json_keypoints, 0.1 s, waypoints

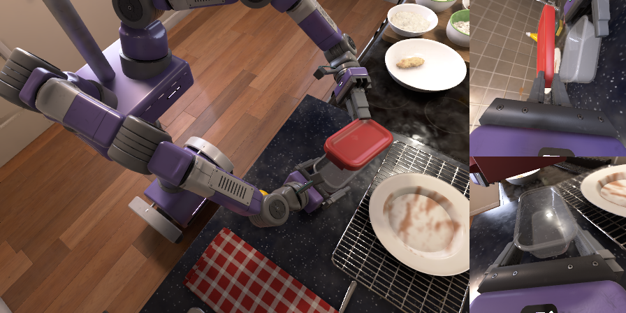R 676 118 24, 31 87 -39, 94 -33 0, 94. L 669 260 115, 65 -75 -11, -18 -1 -98, 17. Camera 698 -237 685, -35 35 -87, 80 59 -9
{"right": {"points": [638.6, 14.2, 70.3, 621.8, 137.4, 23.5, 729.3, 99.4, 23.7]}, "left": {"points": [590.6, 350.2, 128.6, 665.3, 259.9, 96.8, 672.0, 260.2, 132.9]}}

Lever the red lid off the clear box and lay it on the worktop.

{"right": {"points": [636.4, 0.5, 71.1, 619.8, 123.5, 23.8, 727.1, 85.1, 23.5]}, "left": {"points": [570.9, 360.3, 129.1, 646.9, 270.0, 105.0, 650.6, 270.2, 124.7]}}
